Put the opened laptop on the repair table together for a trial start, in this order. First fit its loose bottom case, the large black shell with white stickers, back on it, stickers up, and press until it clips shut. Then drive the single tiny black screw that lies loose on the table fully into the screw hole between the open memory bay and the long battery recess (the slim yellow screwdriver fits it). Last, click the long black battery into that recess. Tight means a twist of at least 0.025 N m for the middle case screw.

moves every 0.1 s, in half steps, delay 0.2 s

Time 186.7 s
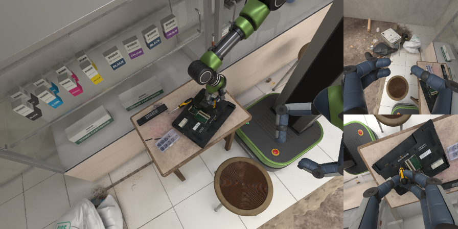C561 R517697371497600495409495459000t500493644i512514646m488505646e565601411 L537592274434564461449500586038t500528629i512473630m488473630e638604327

R497498504502346500500
R498498502502346502500
R498498502502346502500
R498498500502346502500
R496498499502346502500
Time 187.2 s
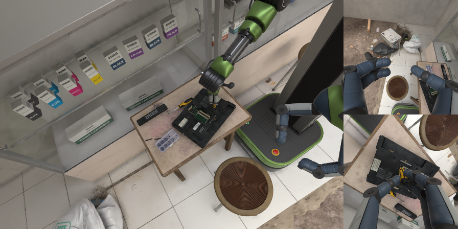C561 R516697372503600495495495400000t500493644i512514646m488505646e569601410 L537593274434564461449499586038t500528629i512473630m488473630e638604327

R498498498500346502500
R498498498500346502500
R501498496498346502500
R501498496497354504500
R501498496496370503500
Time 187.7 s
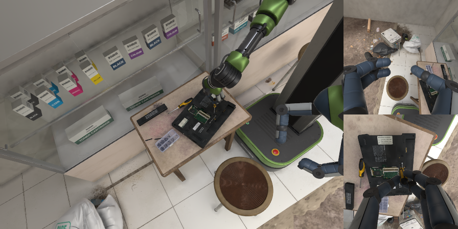C561 R515697371506600501586495449000t500493644i512514646m488505646e580604419 L537593274434564461449499586038t500528629i512473630m488473630e638604327

R499498496496392503500
R497498496496416503500
R498500498497436504500
R498500498498454502500t500507497i500488495m500499500
R500502500498470500500t500505498i500490496m500501500
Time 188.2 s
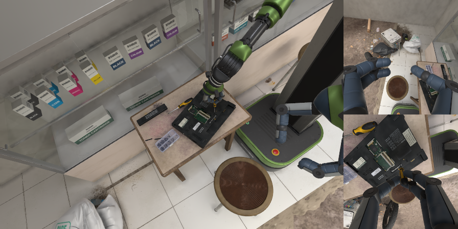C561 R515697371504600504594495534000t500493644i512514646m488505646e587604427 L537592274434564461449499586038t500528629i512473630m488473630e638604327

R500500500498484500500
R502500502
hold
hold
hold
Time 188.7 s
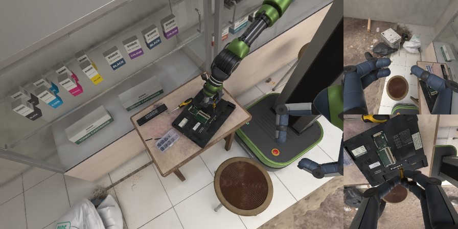C561 R515698370502600504584496554000t500492645i512514646m488506646e588604428 L537593274434564461449499586038t500528629i512473630m488473630e638604327

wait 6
R500498502
hold
R499498504
R499498504
R499502504
R500504502
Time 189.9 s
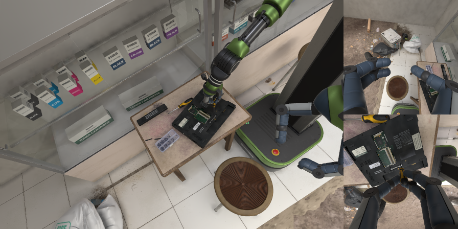C561 R515698371502600504584496554000t500492645i512514646m488506646e588604428 L537593274434564461449499586038t500528629i512473630m488473630e638604327

hold
R502504500
R502504500
R502504500
hold
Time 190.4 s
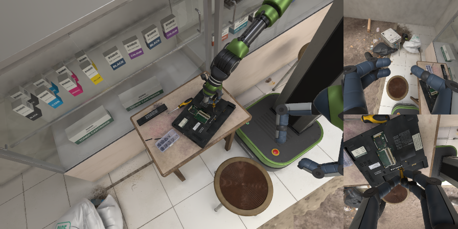C561 R514698371502600504584496554000t500492645i512514646m488506646e588604427 L537593274434564461449499586038t500528629i512473630m488473630e638604327

Rt500507497
R502504502i500489495m500499500
Rt500509496i500488495m500498500
Ri500487495
Ri500488496
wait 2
R506504501504522503500
R508504499506548503500
R508504501506578503500
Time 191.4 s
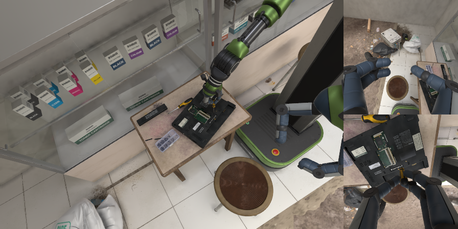C561 R514699371502600504584496554000t500493644i512514646m488505646e588604427 L537593274434564461449499586038t500528629i512473630m488473630e638604327

R502504502504600503500
R499502504501618504500
R497502506501632504500
R499502508501640504500
R499502508502646502500
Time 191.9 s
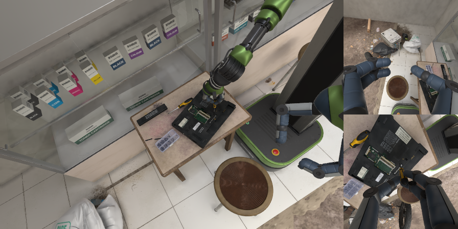C561 R515699371505600504600495496000t500493644i512514646m488505646e584604424 L537593274434564461449499586038t500528629i512473630m488473630e638604327

R501502510504648501500
R503502508504650501500
R505502509504650499500
R505502507504650499500
R507502507502648498500
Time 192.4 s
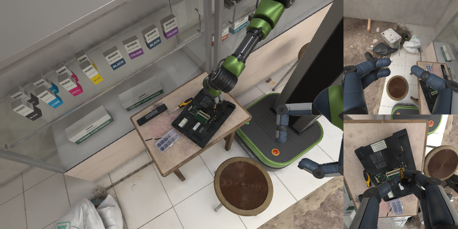C561 R515699371505600498548496412000t500493644i512514646m488505646e575603414 L537593274434564461449499586038t500528629i512473630m488473630e638604327

R507502507502648498500
R507502505503648496500
R508502503503648496500
R508502501503650496500
R508502501500650498500
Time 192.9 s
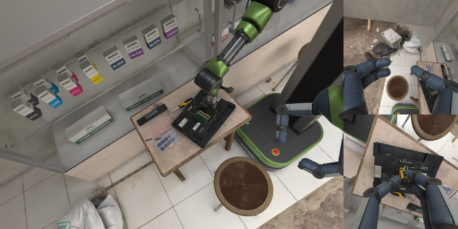C561 R516699372501600494449496414000t500493644i512514646m488505646e565600408 L537592274434564461449499586038t500528629i512473630m488473630e638604327

R506502501500650498500
R506502499498648498500
R504502499498648498500
R504502497498650498500
R503502496498650498500
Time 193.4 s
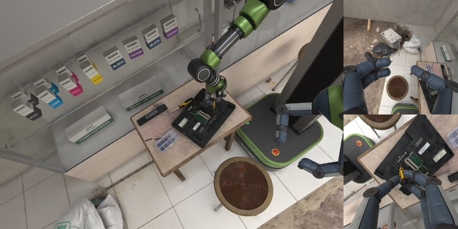C561 R517699371495600496400496502000t500493644i512514646m488505646e565601413 L537592274434564461449499586038t500528629i512473630m488473630e638604327

R503502496498650498500
R500502498498650500500
R500502498498650500500
R500502498498646502500
R500502498498640502500
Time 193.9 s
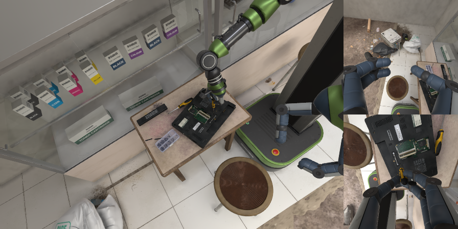C561 R516699370494600502452495587000t500493644i512514646m488506646e577604421 L537592274434564461449499586038t500528629i512473630m488473630e638604327

R498502500498630502500
R498502500497616504500
R498502500497598504500
R498502498496574503500
R498500498496552503500
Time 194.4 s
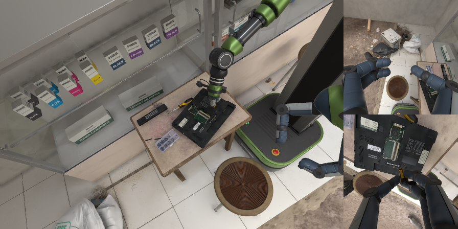C561 R516699371498600507541495591000t500493644i512514646m488505646e587604427 L537592274434564461449499586038t500528629i512473630m488473630e638604327

hold
R500502500500514502500
hold
hold
hold
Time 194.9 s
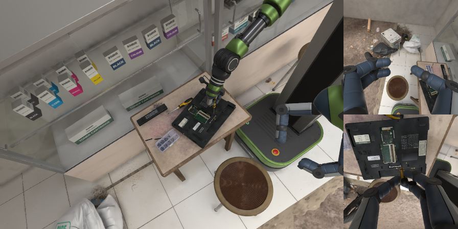C561 R515699370498600505565497576000t500493644i512514646m488506646e589604428 L537592274434564461449499586038t500528629i512473630m488473630e638604327

hold
R502496502
R502490500
R502488500502494500500
R502488500500486500500t500505498i500490496m500501500
R504492503500466500500
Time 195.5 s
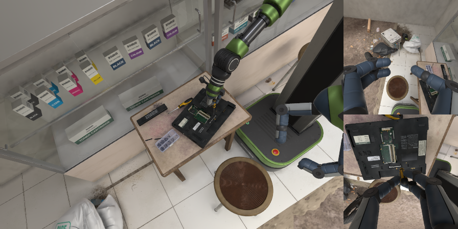C561 R515698370498600506566497575000t500493644i512514646m488506646e589604428 L537593274434564461449499586038t500528629i512473630m488473630e638604327

R504494503500446498500
R504496501500422500500
R504498499498402500500
R504498499498384500500t500506497i500489496
R504498501498366500500t500507497m500499500
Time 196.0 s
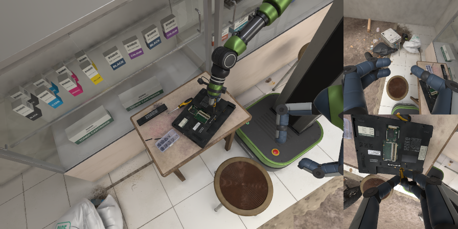C561 R516697370498600506544495590000t500492645i512514646m488506646e589604428 L537592274434564461449499586038t500528629i512473630m488473630e638604327

R504498501498356500500t500508496i500488495m500498499
R504498503498348498500t500509496i500487495
R504498503498346498500
R503496504498346498500
R503498506500346498500
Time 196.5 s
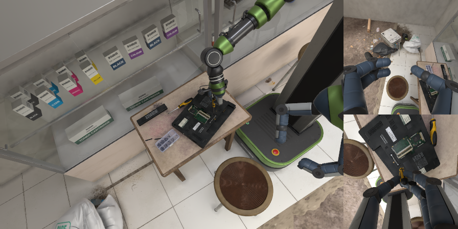C561 R517697370493600501445495583000t500493644i512514646m488506646e578604421 L537592274434564461449500586038t500528629i512473630m488473630e638604327

R501498508502346498500
R501498508502346498500
R499498508502346498500
R499498506504346499500
R497498506504346501500
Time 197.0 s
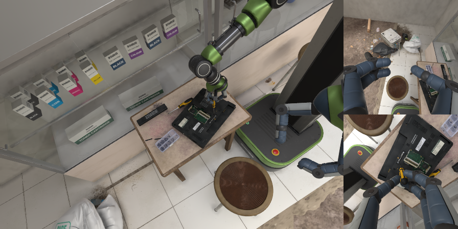C561 R517697371496600494401495490000t500493644i512514646m488506646e566601413 L537592274434564461449500586038t500528629i512473630m488473630e638604327

R497498504504346501500
R497498504502346500500
R496498503502346500500
R496498501502346500500
R496498501502346502500
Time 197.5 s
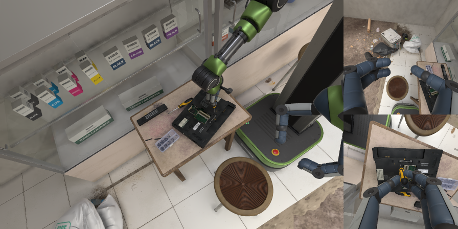C561 R516697372502600493453495412000t500493644i512514646m488506646e566600409 L537593274434564461449500586038t500528629i512473630m488473630e638604328

R498498500502346502500
R498498500502346502500
R498498498500346502500
R501498496500346502500
R501498496498346502500
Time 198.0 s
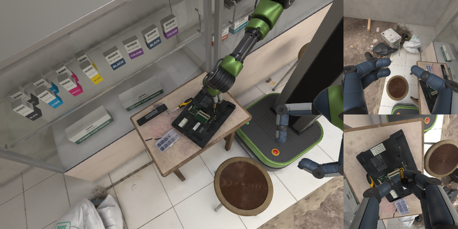C561 R515697371507600499556495418000t500493644i512514646m488506646e575603414 L537593274434564461449499586038t500528629i512473630m488473630e638604327

R501498496497354504500
R501498496497370504500
R501500496496392503500
R499500496496416503500
R498500498498436502500
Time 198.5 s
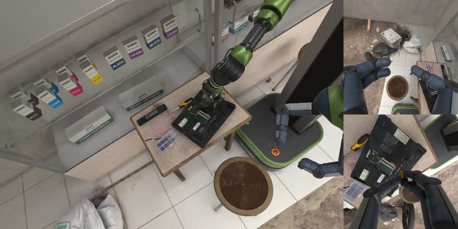C561 R515697371504600506599495516000t500493644i512514646m488506646e586604426 L537592274434564461449499586038t500528629i512473630m488473630e638604327

R498498498498454502500
R500500500498470502500t500505498i500490496m500501500
hold
hold
hold
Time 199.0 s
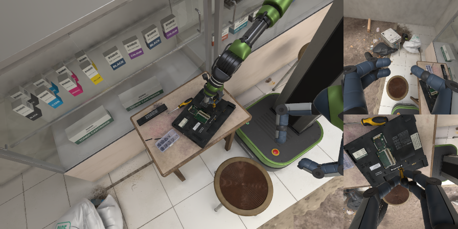C561 R515698370501600506585496553000t500493644i512514646m488506646e588604428 L537593274434564461449499586038t500528629i512473630m488473630e638604327

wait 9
R502498502
R501498504
hold
R501500504
R502504502
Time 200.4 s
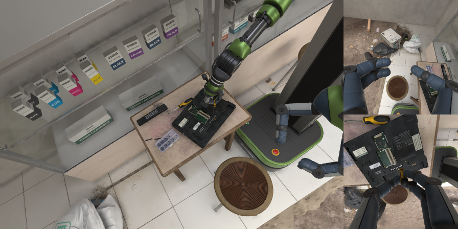C561 R515698370500600506584497554000t500492644i512514646m488506646e588604428 L537593274434564461449499586038t500528629i512473630m488473630e638604327

R502506502
R500506500
R500504500
R500504500
hold
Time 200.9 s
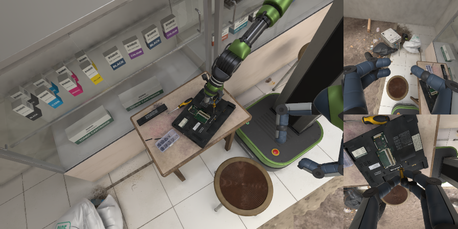C561 R515699371500600506584497554000t500492644i512514646m488506646e588604428 L537593274434564461449499586038t500528629i512473630m488473630e638604327

Rt500506498m500500501
Rt500507497i500489496
Rt500508496i500488495m500498500
Rt500509496i500487495
hold
Ri500488495
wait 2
R506504503502522500500
R506504503504548501500
R506504503504578503500
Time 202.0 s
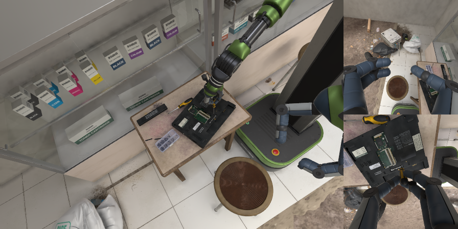C561 R515699370500600505585497553000t500493644i512514646m488505646e588604427 L537593274434564461449499586038t500528629i512473630m488473630e638604327

R501504504502602502500
R497504504501620504500
R495504505502636502500
R497502506502644502500
R499502508502648502500
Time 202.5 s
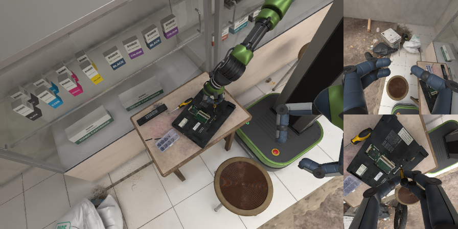C561 R516699371504600506600496504000t500493644i512514646m488505646e584604424 L537593274434564461449499586038t500528629i512473630m488473630e638604327

R501502508504648503500
R503502508504648501500
R505502509504650499500
R507502509504650499500
R507502507502650498500
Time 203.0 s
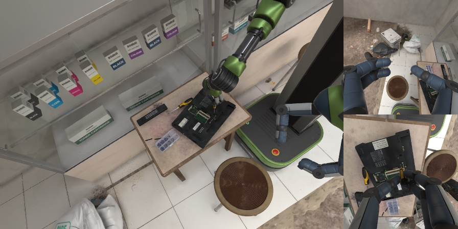C561 R515699371506600499547496412000t500493644i512513646m488505646e572602411 L537593274434564461449499586038t500528629i512473630m488473630e638604327

R507502505502648498500
R507502505503648496500
R508502503503648496500
R508502503501648496500
R508502501500650498500
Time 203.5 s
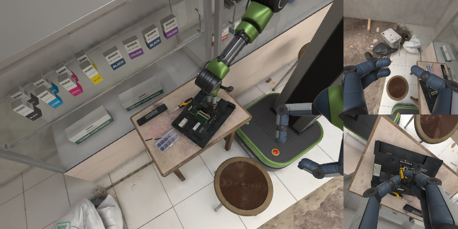C561 R516699371502600494447496416000t500493644i512513646m488505646e563599408 L537593274434564461449499586038t500528629i512473630m488473630e638604327

R508502499500650498500
R506502499500650498500
R506504497498648498500
R504502497498648498500
R503502496498650498500
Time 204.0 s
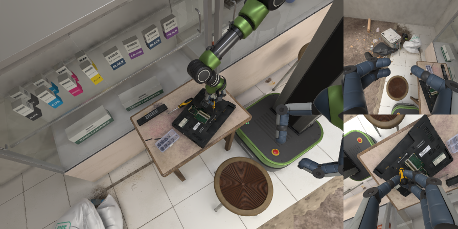C561 R517699371496600495400496504000t500493644i512514646m488505646e567602415 L537592274434564461449499586038t500528629i512473630m488473630e638604327

R503502496498650500500
R502502498498650500500
R500502498498650502500
R500504498498644502500
R500504500498638502500
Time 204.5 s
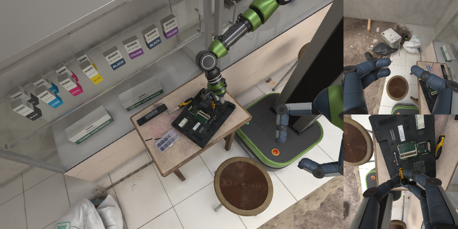C561 R516699370494600501444496583000t500493644i512514646m488505646e578604421 L537592274434564461449499586038t500528629i512473630m488473630e638604327

R498502500498626502500
R498502500497612504500
R498502498497596504500
R498502498496574503500
R498500498496552503500
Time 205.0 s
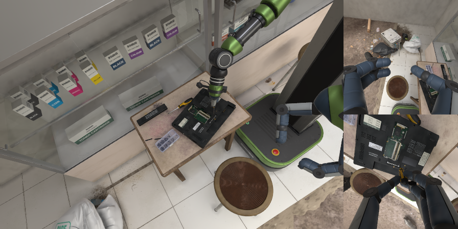C561 R516699370497600507541495591000t500493644i512514646m488505646e588604427 L537592274434564461449499586038t500528629i512473630m488473630e638604327

hold
R500502500500514502500
hold
hold
hold
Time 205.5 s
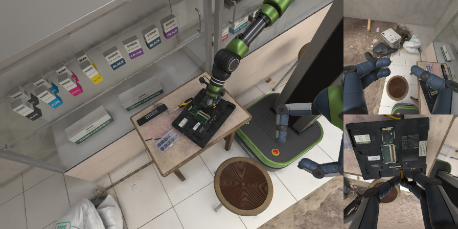C561 R515699370498600506565497576000t500493644i512514646m488505646e589604428 L537592274434564461449499586038t500528629i512473630m488473630e638604327

hold
R504496503
R504490503
R502486502500494500500
R500486500500486500500t500506498i500491497m500501500
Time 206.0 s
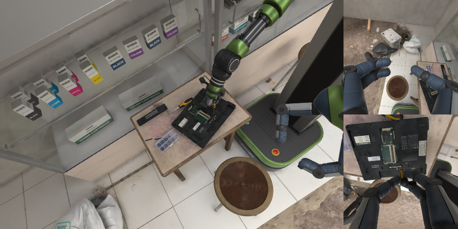C561 R516699370498600506566497575000t500493644i512514646m488505646e589604428 L537593274434564461449499586038t500528629i512473630m488473630e638604327

R502492500500466500500
R504496501502446500500i500490496
R504498501500422500500
R504498501500404500500
R504496501498388500500t500507497i500489496m500499500
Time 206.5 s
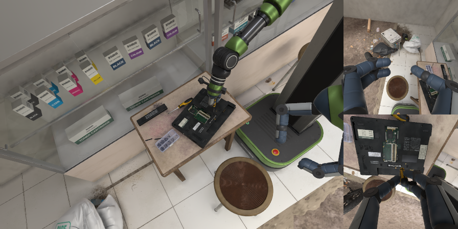C561 R516697370497600507549496587000t500493645i512514646m488506646e589604428 L537592274434564461449499586038t500528629i512473630m488473630e638604327

R504496501498370500500t500508496i500488495
R504498501498358500500t500509495i500487495m500498499
R504498501498350500500
R504498503498348498500i500488495
R503498504500346498500
